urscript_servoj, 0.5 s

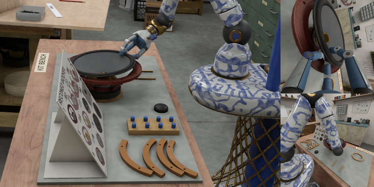R joints 24 31 -17 133 97 69 -103, 493 -76 150, 72 53 -45, 70 -53 48, 4, tips 0 -6 146, 12 8 147, -8 5 147. Torso joints 579. Base. Camera 660 1609 796, -13 -89 -43, -99 11 7
servoj([0.4206, 0.5450, -0.3002, 2.3224, 1.7010, 1.1984, -1.7922])
rq_move(247)
set_thumb([0.000, -0.006, 0.146])
set_index([0.012, 0.008, 0.147])
set_middle([-0.008, 0.005, 0.147])
set_torso([0.579])
set_base([0.000, 0.000, 0.0000])

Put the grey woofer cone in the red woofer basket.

servoj([0.4296, 0.5368, -0.3085, 2.3254, 1.6834, 1.2049, -1.7876])
rq_move(201)
set_thumb([0.000, -0.021, 0.147])
set_index([0.021, 0.012, 0.146])
set_middle([-0.019, 0.011, 0.147])
set_base([0.000, 0.000, -0.0001])
